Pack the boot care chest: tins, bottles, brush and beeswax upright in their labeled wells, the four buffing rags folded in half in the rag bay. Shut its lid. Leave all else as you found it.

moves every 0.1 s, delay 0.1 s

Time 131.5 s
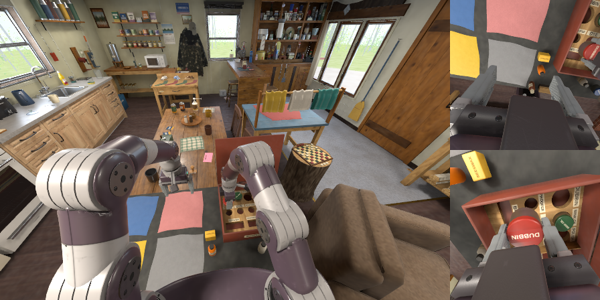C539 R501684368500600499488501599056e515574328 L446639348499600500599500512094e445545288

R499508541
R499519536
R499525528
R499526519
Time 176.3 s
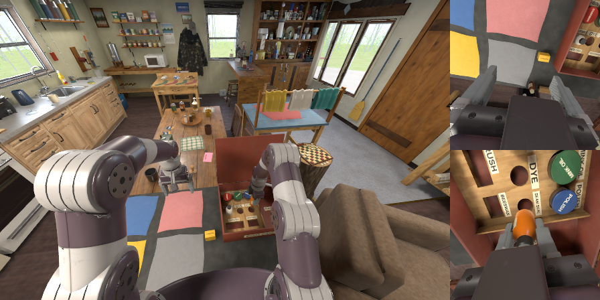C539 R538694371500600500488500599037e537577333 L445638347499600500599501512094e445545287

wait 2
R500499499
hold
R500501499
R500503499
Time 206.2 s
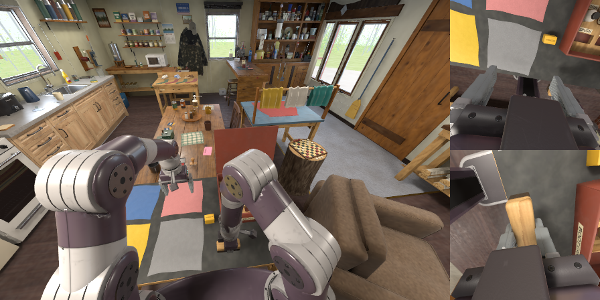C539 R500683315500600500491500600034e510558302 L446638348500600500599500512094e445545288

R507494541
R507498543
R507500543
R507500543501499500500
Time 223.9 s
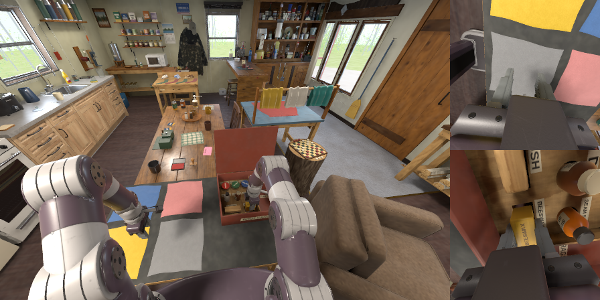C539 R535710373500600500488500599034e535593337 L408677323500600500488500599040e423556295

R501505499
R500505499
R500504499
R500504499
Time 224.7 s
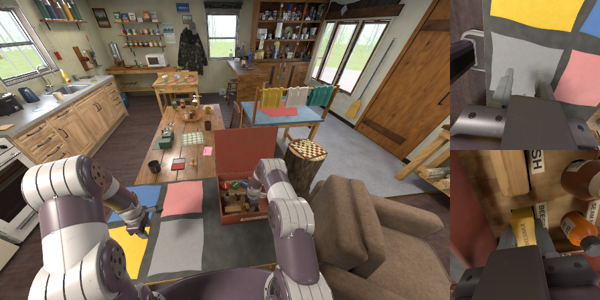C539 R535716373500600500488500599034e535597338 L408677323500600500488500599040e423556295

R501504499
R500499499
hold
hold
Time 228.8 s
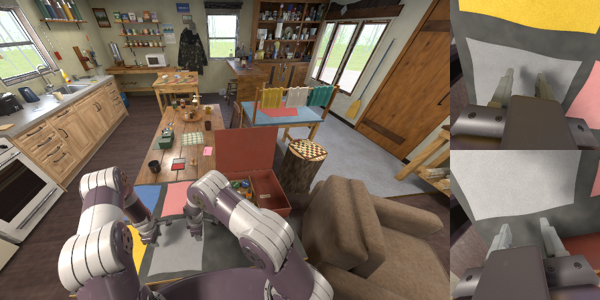C539 R461706331501600500492500600052e485587309 L410710325500600499492501600040e416584314

R491517493 L501504500
R495511495 L501502499
hold
hold
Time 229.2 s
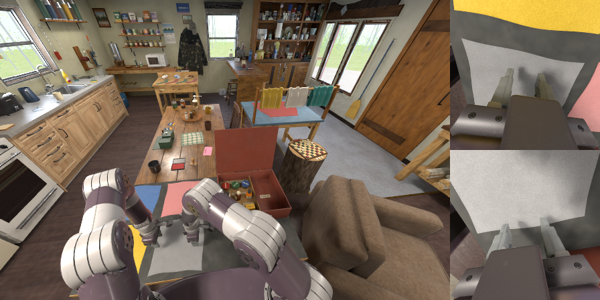C539 R458711330501600500492500600052e482592309 L410712325500600500492500600040e416585314

L501499500
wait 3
L502498498
hold
hold
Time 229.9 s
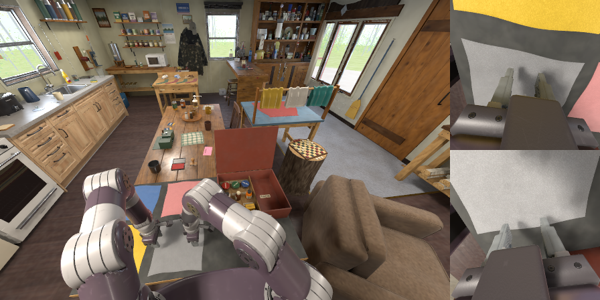C539 R458711330500600500492500600052e482592309 L410711325500600500492500600040e416585314

hold
R501502499500500500497 L501502499500500500503
R501506500 L501505500
R502513501500500500497 L501512500
R502518502 L501517500
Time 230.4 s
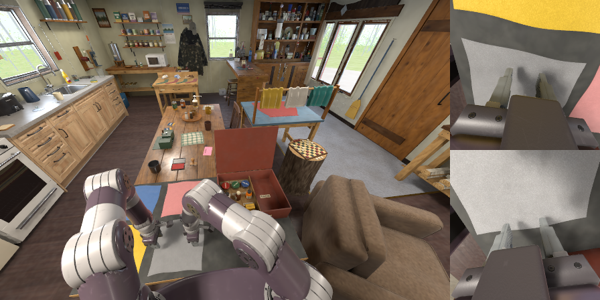C539 R458714330501600500492500600046e482594310 L410713326500600500492500600043e416588315

R503520502500500500497 L501520500501500501500
R502519502 L501519500
R502514501 L501514500
R502508500 L501508500
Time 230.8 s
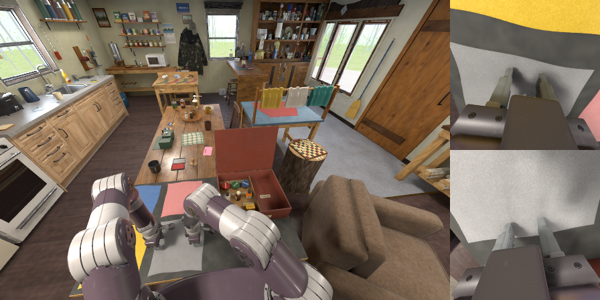C539 R459722331501600500492500600043e481602311 L410722326500600500492500600043e415595318

R502503499 L501503500
hold
hold
L501499499
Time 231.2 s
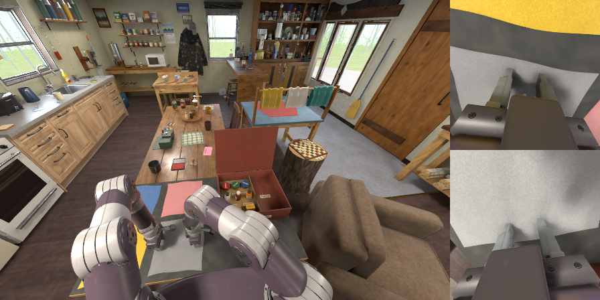C539 R459723331501600500492500600043e481602312 L410724326500600500492500600043e415597318

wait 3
R501501499 L501500500
L501501500
hold
L501501499
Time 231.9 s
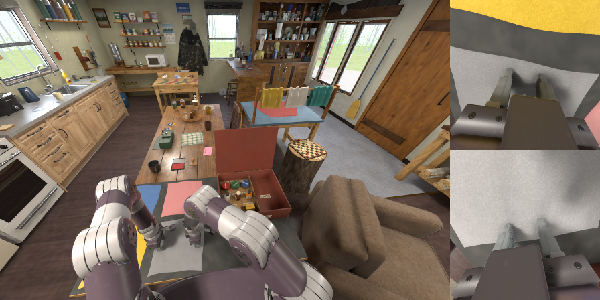C539 R459723331501600500492500600043e481603312 L410724326500600500492500600043e414597319

L501501499500501500500
hold
hold
R501500499500500500490 L501501500500500500490
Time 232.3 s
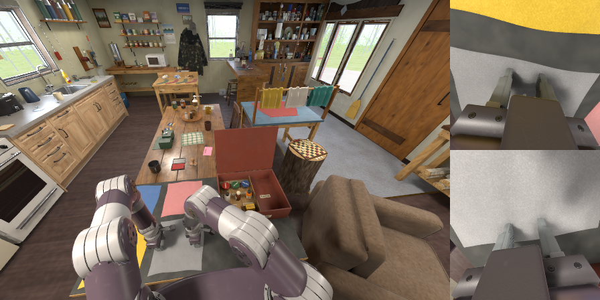C539 R459723331501600500492500600043e480603312 L410724326500600500492500600043e414597319

R501500499500500500490 L501501500500500500490
R501501500500500501490 L501501499500500500490
R501501500500500501490 L501500499500500500490
R501501500500500500490 L501500499500500500490
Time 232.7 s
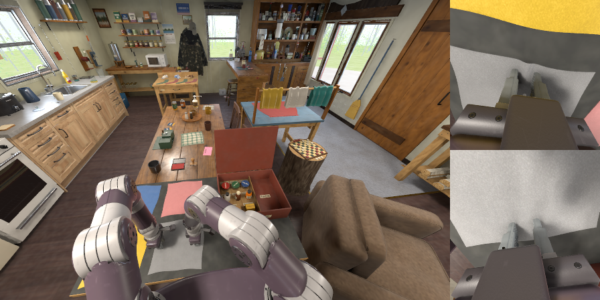C539 R459723331500600500492500600024e481602312 L410724326500600501492499600023e414597319

R501500499500500500490 L501501499500500500490
R501500499500500500490 L501501500500500500492
R502501498500500500493 L501500500500501500493
R501501499500500500495
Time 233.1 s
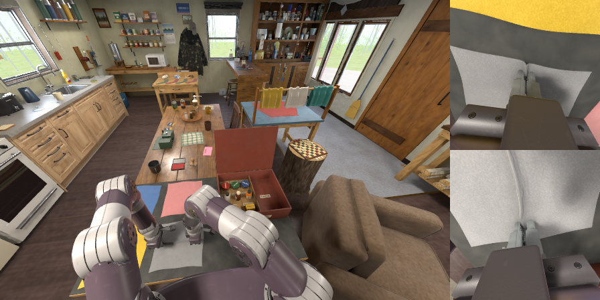C539 R459723331500600500492500600005e481602312 L410724326500600500492500600004e415597319

L500501499500500500495
hold
hold
L501500499
hold
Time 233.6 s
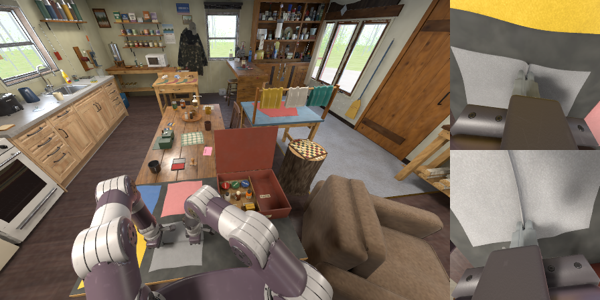C539 R459723331500600500492500600003e480602312 L410724326500600500492500600002e414597319

hold
L501501499
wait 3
L500500499
hold
L501501499
hold
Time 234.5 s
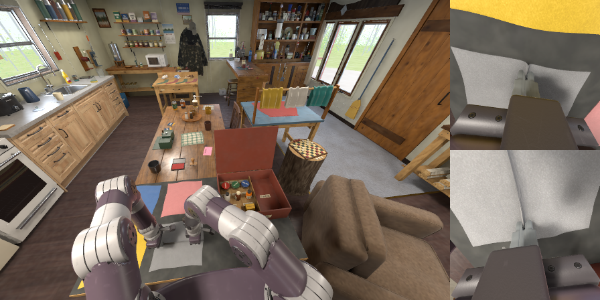C539 R459723331500600500492500600003e480602312 L410724326500600500492500600002e414597318

hold
hold
hold
L501500499
hold
L501501499
hold
hold
hold
hold
L501500499
hold
L501501499
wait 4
L501500499
hold
L501501499
hold
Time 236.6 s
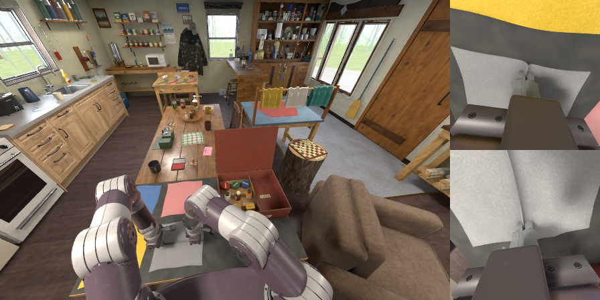C539 R459723331500600500492500600003e481602312 L410724326500600501492499600002e415597318

hold
hold
hold
hold
L501500499
hold
L501501499
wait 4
L501500499
hold
hold
R501498499 L501497499
R501494499 L501494499
R501487499 L501488499
R502481499 L501481499e503484493
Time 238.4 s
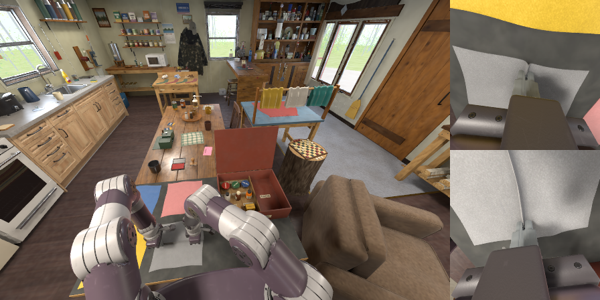C539 R459721331500600500492500600003e481600311 L410722326500600500492500600002e415595317

R501475499500499500500 L501474499500499500500e505478489
R501471498 L501470499e507474486
R501468499e504486497 L501468499e506472488
R501468499 L501468499499499500500
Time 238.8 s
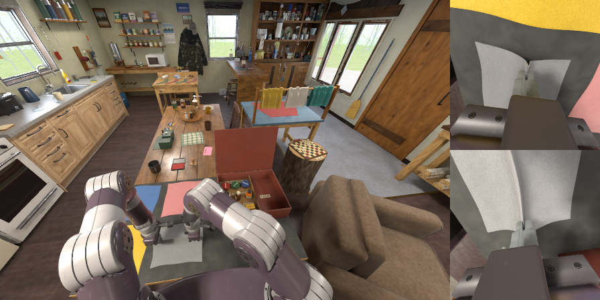C539 R459709331500600500491500600003e484590309 L410710326500600501491499600002e417584312

R501468500500499500500 L501467500
R501468500 L501467500
R501468501500499500500 L501467501
R502469501 L502468502
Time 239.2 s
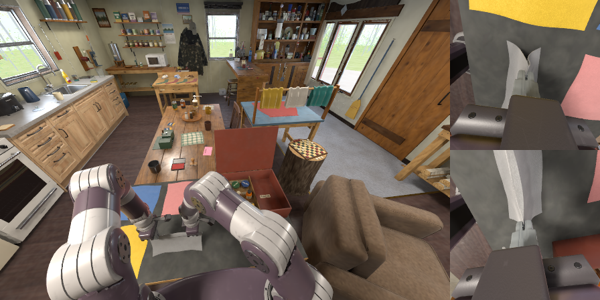C539 R459696331500600500490500600003e488580306 L410696326500600500490500600002e420572307

R503472503500501500500 L503471506500501500500
R505475504500504500500 L504475511500503499500
R505479503500508500500 L505480517499507499500
R505483502500510500500 L506483520499510500500
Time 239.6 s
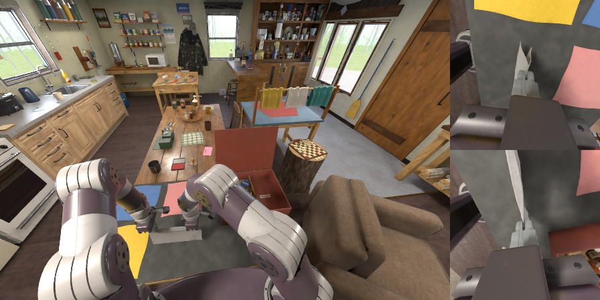C539 R461685333500600501496499600003e492572305 L411685331500600500496500600002e424565303

R506485503500511500500 L506485522500511500500
R506486504499511500500 L507485523501511500500
R506487505499511500500 L508486524501511500500
R506487506500511499500 L509487524500512500500
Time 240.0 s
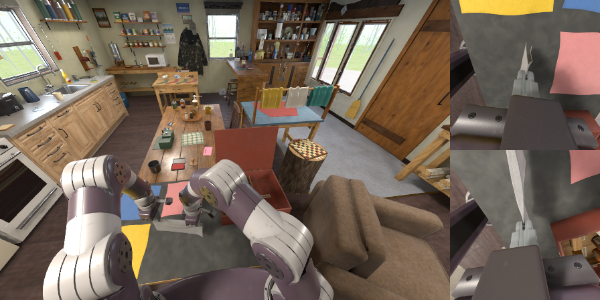C539 R463679335500600500512500599003e495568304 L414679341500600500512500599002e427563305

R506487506500511499500 L509487524500512500500
R505487506500511500500 L509486524500511500500
R504487505500511500500 L510486524501511500500
R504486506500511500500 L510486524501511500500
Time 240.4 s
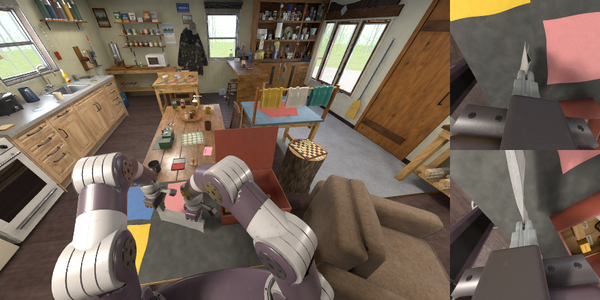C539 R464674337500600500528500596003e497565304 L417674351500600499528501596002e430564307

R504486506500511500500 L510486524500511500500
R504486506500511500500 L510486524500511500500
R503487506500511500500 L511487524500511499500
R503487506500511500500 L511487523501511499500
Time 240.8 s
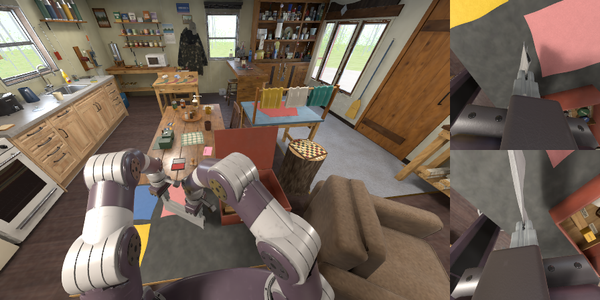C539 R466668340500600500544500590003e500563303 L421668362500600499543501590002e433566310

R502489505500510500500 L510489519501510500500
R502491504500507499500 L508491515501508500500
R501494503500505499500 L506493510500505500500
R501496501500503500500 L504496505
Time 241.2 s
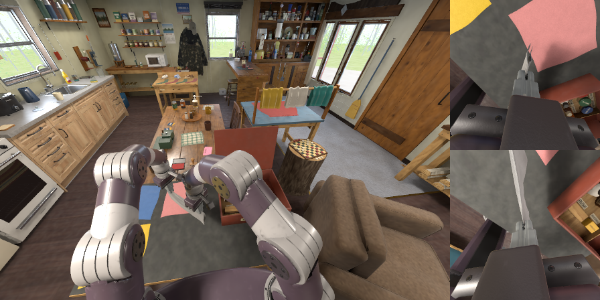C539 R466665343501600500554500584003e501562304 L424665369500600500554500584002e434567313

L502498501500501500500
L501498500
hold
hold
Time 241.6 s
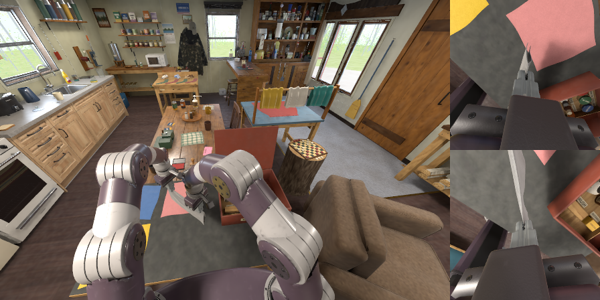C539 R466664343500600500555500584003e501561303 L425664370500600499554500584002e435567313

hold
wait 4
B501500496
B503499487
B506498476
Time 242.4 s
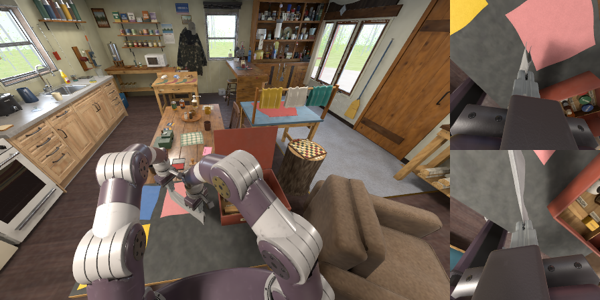C539 R466664343500600500554500584003e501562304 L425664370500600500554500584002e435568314

B509497465
B512496455
B514495446
B516494438
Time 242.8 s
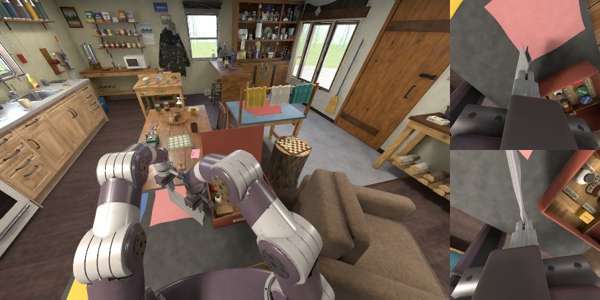C539 R466664343500600500554500584003e501562304 L425664370500600499554500584002e435568314

B518493431
B519492425
B520492422
B521492419
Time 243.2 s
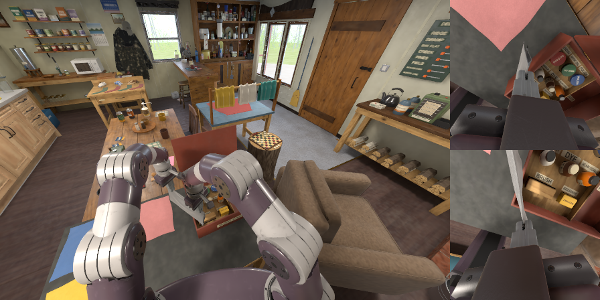C539 R466664343500600500554500584003e501562303 L425664370500600499554500584002e435568313

B521492419
B520492419
B520492421
B519493425
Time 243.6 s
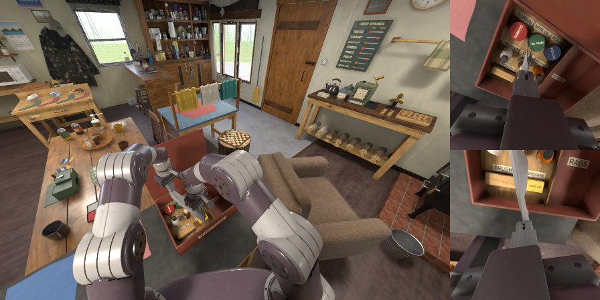C539 R466664343500600500554500584003e501561303 L425664369500600499554501584002e435567313

B518493431
B516494437
B514495445
B511496454
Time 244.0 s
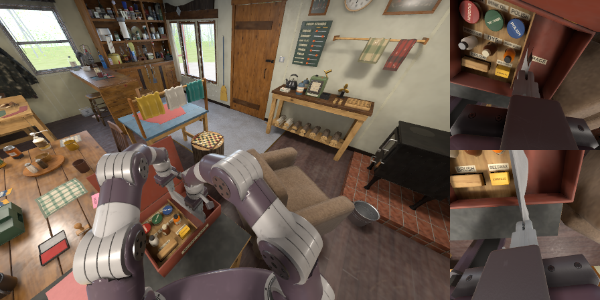C539 R466664342500600500554500584003e501561303 L425664369500600499554501584002e435567312

B509497464
B507498475
B504499486
hold
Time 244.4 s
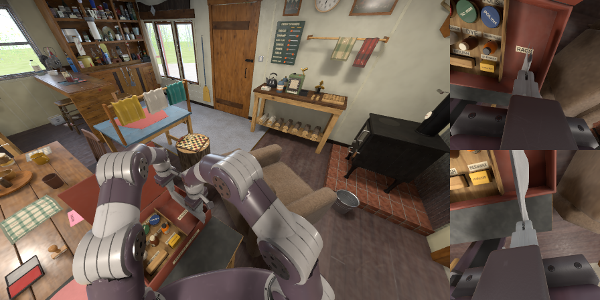C539 R466664342500600500554500584003e501561303 L425664369500600499554501584002e434567313

hold
hold
hold
hold
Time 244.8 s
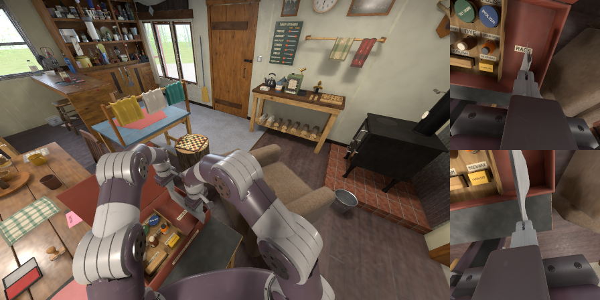C539 R466664343500600500554500584003e501561304 L425664370500600499554500584002e435567313

hold
R501499499
hold
hold
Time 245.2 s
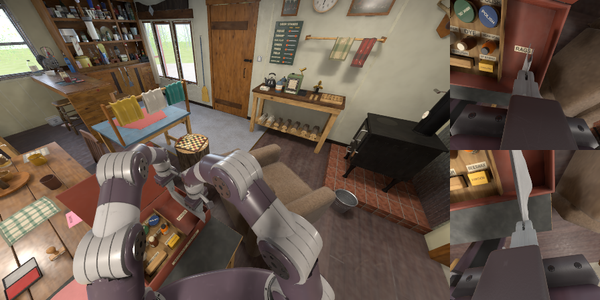C539 R466664343500600500554500584003e501561303 L425664369500600499554500584002e435567313

hold
L501499499
hold
hold
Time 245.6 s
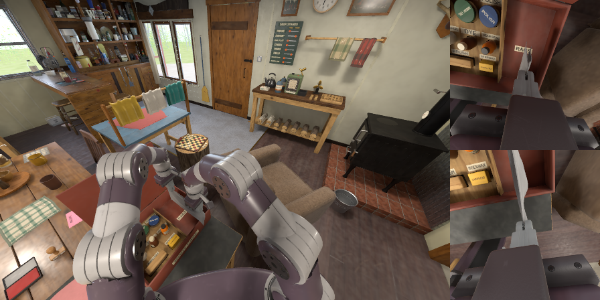C539 R466664343500600500554500584003e501561303 L425664369500600499554500584002e435567313

hold
hold
hold
hold
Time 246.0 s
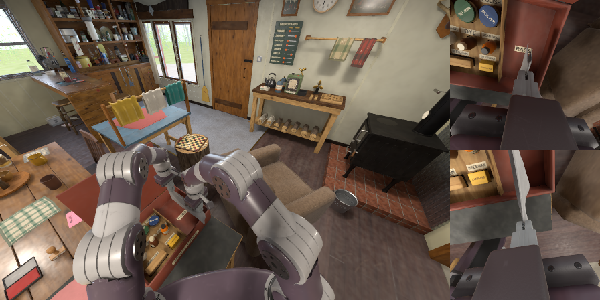C539 R466664343500600500554500584003e501561303 L425664369500600499554500584002e435567313

hold
R500500501 L500499501
R499500503 L498500503
R497501506 L496501506501500501500
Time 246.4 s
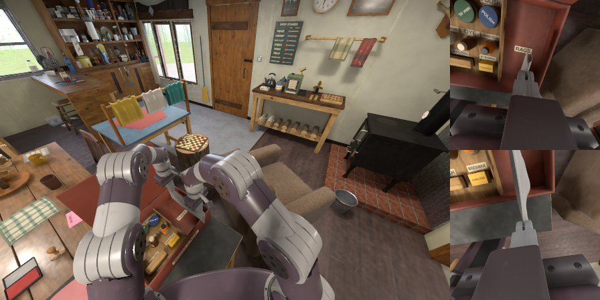C539 R465664344500600500554500584003e501562304 L424664370500600499554500584002e434568314

R495502509 L495502509501500502500
R492503514500499500500 L492503513502499503500
R490505517 L490504516502499503500
R489505519 L489505518503500503500
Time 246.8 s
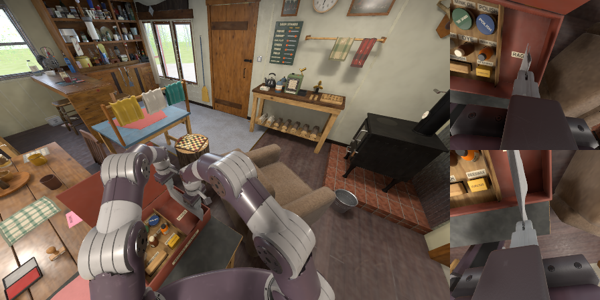C539 R462666349501600500554500584003e498566308 L421666376497600501553501585002e433572317

R489505519501499501500 L489505518503500503500
R490506518 L490506517502499503500
R491507517 L491507516502499503500
R494512515500499500500 L493511514502500503500
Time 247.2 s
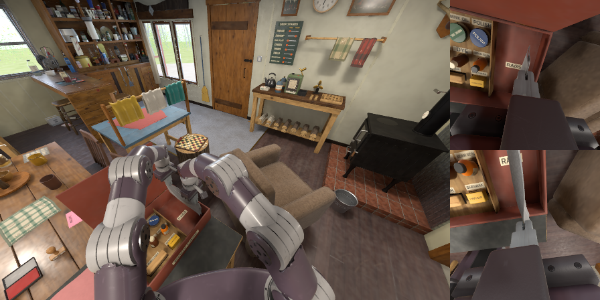C539 R458669358500600500553500585003e495573313 L416669383493600504552500585002e432579321

R497516513 L496516512502500502500
R500519508 L500519508
R502521505 L502521505
R503522503 L504521503
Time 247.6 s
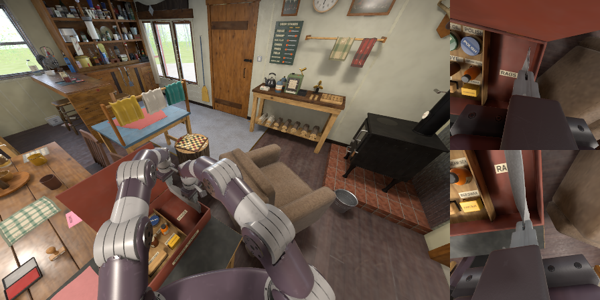C539 R457677362500600499552500585003e493581317 L415677387492600505552500585002e432586324

R504522503 L504522503
R504522503 L504522503
R503522503 L504522502
R502522501 L502522501
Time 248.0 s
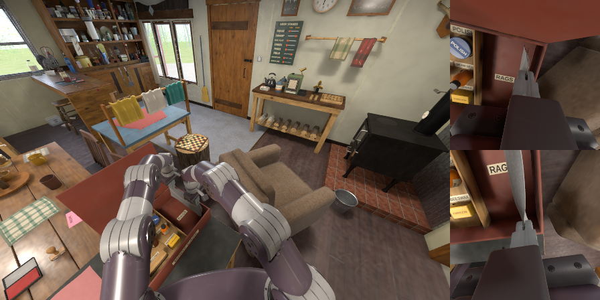C539 R458687364500600500552500585003e492588320 L416687389492600505552500585002e432594327

R501521498 L501521499
R499520494 L498520494
R496518490 L495518490
R493516486 L492516486
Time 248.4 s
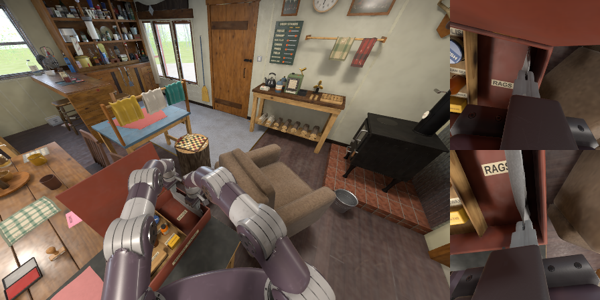C539 R457696362500600500552500585003e490593320 L415697387492600505552500585002e431599328

R491514484 L491514484
R491514484 L491513484
R492515484 L491514484
R493515485 L492515485
